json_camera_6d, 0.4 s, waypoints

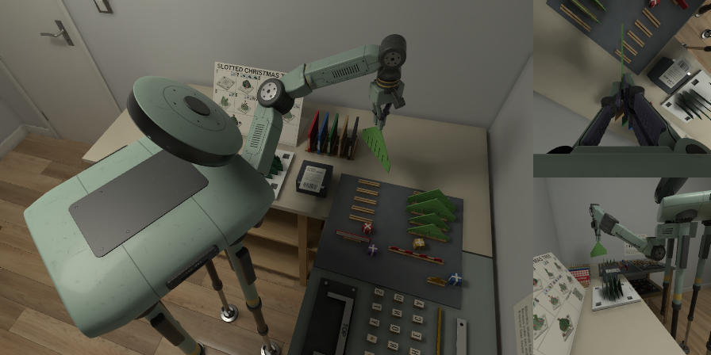R 364 -179 1106, 12 63 77, -95 30 -10, 2. Base. Camera 1097, -9 -63 -77
{"arm": {"position": [0.364, -0.179, 1.106], "rotation": [0.290, 0.716, -0.635, -0.950, 0.295, -0.100], "gripper": 0.002}, "base": [0.000, 0.000, 0.000]}

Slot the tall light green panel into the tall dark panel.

{"arm": {"position": [0.363, -0.180, 1.105], "rotation": [0.282, 0.717, -0.638, -0.952, 0.291, -0.093], "gripper": 0.000}, "base": [-0.038, -0.009, 0.184]}
